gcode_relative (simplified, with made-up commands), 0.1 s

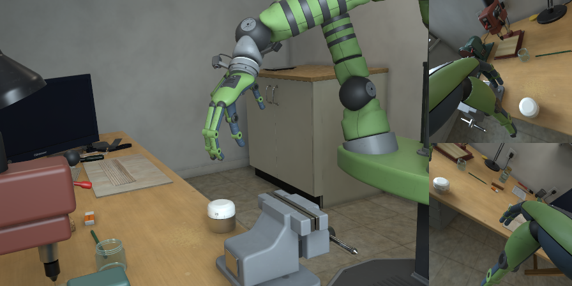R 532 -191 209, 0 0 -100, 100 0 0, 118, tips 15 -28 141, 23 110 144, 6 110 144. L 722 121 189, 0 0 -100, -82 -57 1, 90, tips 15 13 144, 23 -92 144, 6 -93 144. Camera 1087 915 413, -37 -90 -24, -91 40 -7

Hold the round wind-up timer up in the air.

T2 G91 G1 X4.4 Y-4.5 Z-14.2 A0.4 B0.4 C1.9 S87.8
